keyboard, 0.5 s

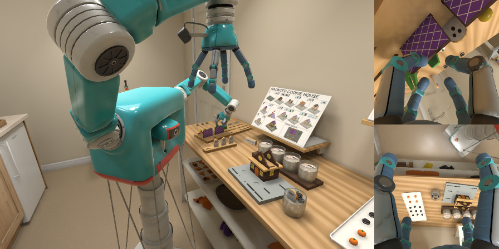R 75 67 473, 0 100 0, 35 0 94, 126, tips 0 -73 123, 72 0 123, 0 72 123, -72 0 123. L 223 492 1393, -33 75 57, -86 1 -52, 37, tips 0 25 123, 25 0 123, 0 -25 123, -26 0 123. Base. Camera 598, -2 33 94, 100 5 0

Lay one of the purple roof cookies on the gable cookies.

L> f6 w1 z27 thumb 0 19 1 middle 0 -13 2 ring -13 0 2
